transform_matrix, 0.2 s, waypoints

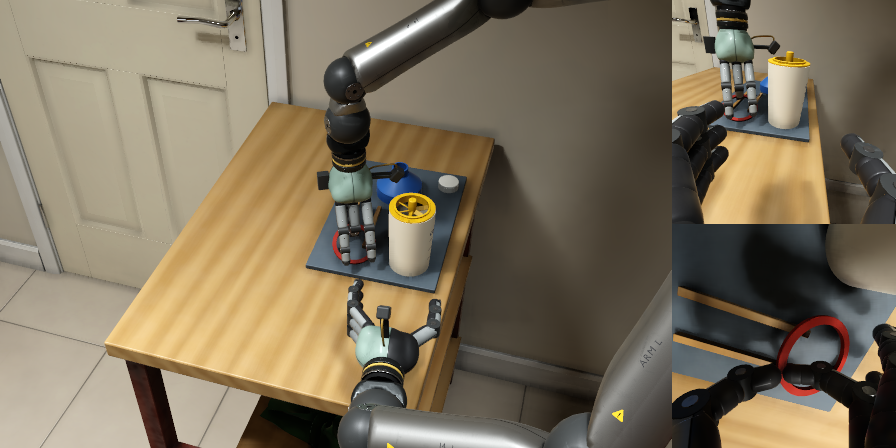R 606 -168 41, -4 2 -100, -43 90 3, 0, tips 0 -11 128, 23 82 143, 0 7 130, -23 82 143. L 467 53 106, 14 -99 -9, -99 -14 1, 103, tips 0 61 144, 23 -59 147, 0 -59 147, -23 -59 147. Base. Camera 280 896 1019, 24 -72 -66, -95 -31 -1
right matrix: -0.901 -0.433 -0.040 0.606 -0.433 0.901 0.017 -0.168 0.028 0.032 -0.999 0.041; gripper: 0.000; thumb: 0.000 -0.011 0.128; index: 0.023 0.082 0.143; middle: 0.000 0.007 0.130; ring: -0.023 0.082 0.143
left matrix: 0.020 -0.990 0.141 0.467 -0.088 -0.142 -0.986 0.053 0.996 0.008 -0.090 0.106; gripper: 0.103; thumb: 0.000 0.061 0.144; index: 0.023 -0.059 0.147; middle: 0.000 -0.059 0.147; ring: -0.023 -0.059 0.147
base: 0.000 0.000 0.000

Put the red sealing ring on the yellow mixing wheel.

right matrix: -0.901 -0.432 -0.040 0.606 -0.433 0.901 0.017 -0.169 0.029 0.033 -0.999 0.041; thumb: 0.000 -0.010 0.127; middle: 0.000 0.003 0.129; ring: -0.023 0.083 0.143
left matrix: 0.020 -0.990 0.141 0.468 -0.088 -0.142 -0.986 0.053 0.996 0.007 -0.090 0.106; gripper: 0.102; thumb: 0.000 0.062 0.145
base: 0.000 0.001 0.000
